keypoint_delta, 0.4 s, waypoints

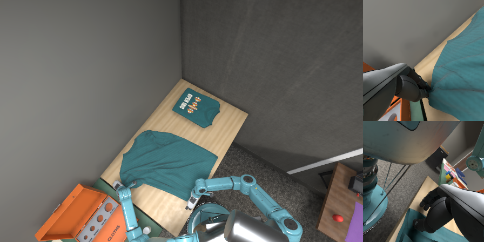R 51 1360 9, 0 100 0, -60 0 -80, 35, tips 15 22 124, 21 71 125, 4 72 125. L -440 1337 117, 0 100 0, 87 0 -49, 0, tips 11 -44 124, 23 -51 126, 4 -48 125. Base. Camera 1385, -2 91 42, 100 2 0

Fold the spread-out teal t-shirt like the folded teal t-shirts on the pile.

R500511500t499499500i500500500m500500500 L500500500t510461476i495530483m501512493 B500500500
